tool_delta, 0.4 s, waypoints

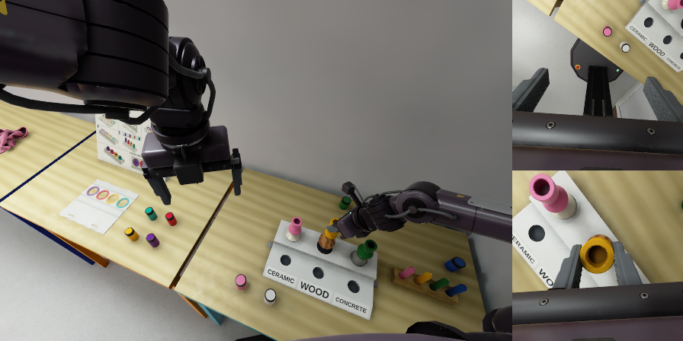R 247 635 335, -23 91 34, 82 -1 57, 33. L -94 316 230, 0 100 0, 99 0 16, 110. Base. Camera 1652, 0 75 66, 100 0 0

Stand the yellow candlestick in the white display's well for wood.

R492496507500500500467 L501500500 B500500500
